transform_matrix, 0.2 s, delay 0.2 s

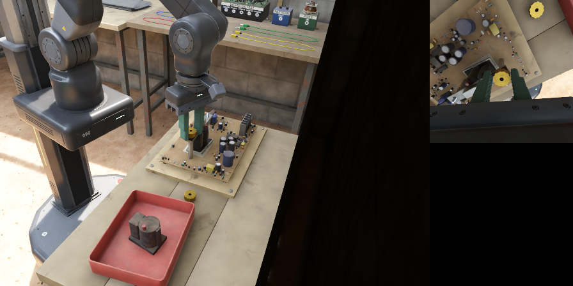R 531 -16 946, 0 0 -100, -20 -98 0, 30. Camera 922 -502 1375, -44 67 -59, 81 59 6
matrix: 0.979 -0.203 -0.004 0.531 -0.203 -0.979 -0.001 -0.016 -0.004 0.001 -1.000 0.946; gripper: 0.030

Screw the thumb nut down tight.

matrix: 0.979 -0.202 0.002 0.531 -0.202 -0.979 0.000 -0.016 0.002 0.000 -1.000 0.946; gripper: 0.021
